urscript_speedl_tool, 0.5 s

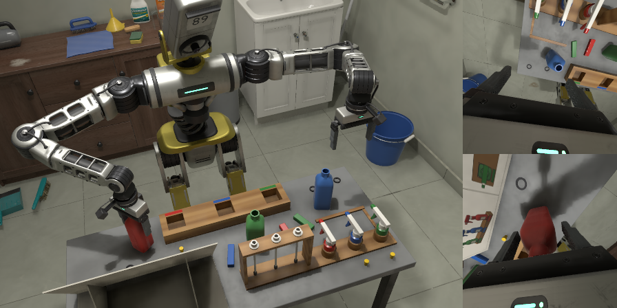R -361 999 797, 0 100 0, -84 0 54, 84. L 315 819 949, 0 100 0, -95 -1 -30, 110. Base. Camera 1101, -4 67 74, 100 6 0

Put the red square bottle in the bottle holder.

speedl(in_tool([-0.002, 0.000, -0.019, 0.00, 0.00, 0.01]), a=5) # right
rq_move(146) # right
speedl(in_tool([0.000, 0.000, 0.000, 0.00, 0.00, 0.00]), a=5) # left
rq_move(0) # left
set_base([0.000, 0.000, 0.000])
